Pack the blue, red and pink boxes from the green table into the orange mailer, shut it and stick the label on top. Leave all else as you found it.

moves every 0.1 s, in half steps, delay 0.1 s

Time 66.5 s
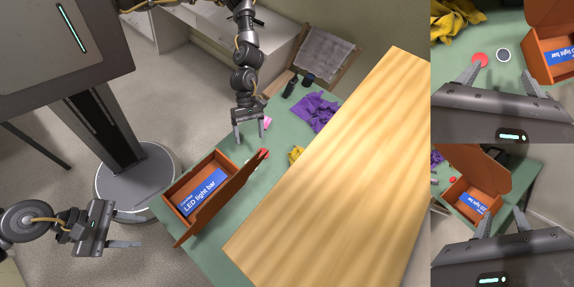C560 R460634263579561499500500400045e350597228 L541657346522575438406498465088e525577448

L547524569503462500500
L545524570501460498500
L544522572501460498500e477504525
L542522575501460498500e474506526
L541522577501462498500e475504524
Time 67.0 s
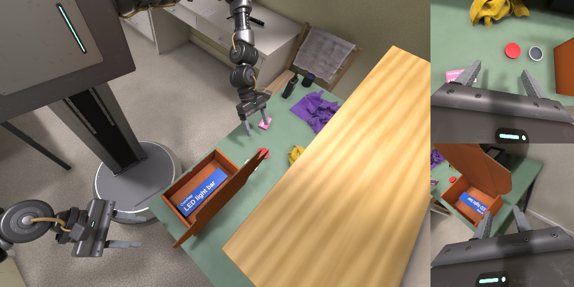C560 R460634263579562499500500400045e350597228 L552663364541576449423499436088e522574453

L539520575501464498500e475508521
L535520570501466498500e474510523
L527516554501474498500e481508516
L519510536501482498500
L509504519
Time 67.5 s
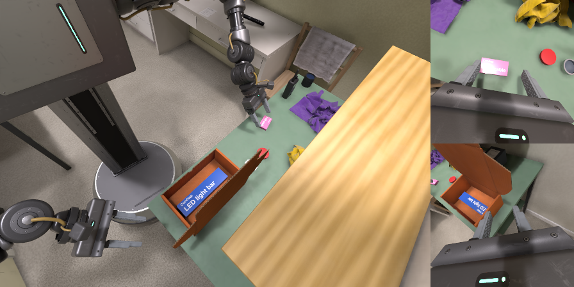C560 R460634263579562499500499400045e350597228 L562668381554576464445500416088e516576458

hold
hold
hold
L501504498
L505510496
L509516494500498500500
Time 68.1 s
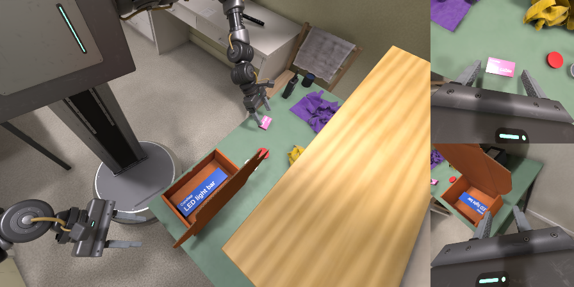C560 R460634263579561499500499400045e350597228 L563669383556576466448500414088e515576458

L510522493
L510526493
L509526494
L508520496
L504512498
